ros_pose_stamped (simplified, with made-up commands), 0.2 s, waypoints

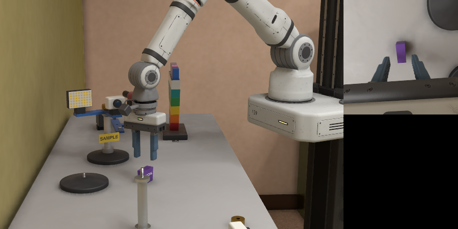R 624 87 83, 0 0 -100, 57 -82 0, 44. Base. Camera 1187 1431 533, -42 -88 -22, -90 43 0
pose: {position: {x: 0.6240, y: 0.0867, z: 0.0830}, orientation: {x: -0.954, y: -0.301, z: 0.000, w: 0.001}}
gripper: {position: 0.0436}
base: {forward: 0.0000, left: 0.0000, turn_left: 0.000}

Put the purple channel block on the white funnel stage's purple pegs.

pose: {position: {x: 0.6241, y: 0.0867, z: 0.0737}, orientation: {x: -0.954, y: -0.301, z: -0.001, w: 0.001}}
base: {forward: -0.0001, left: 0.0000, turn_left: 0.000}
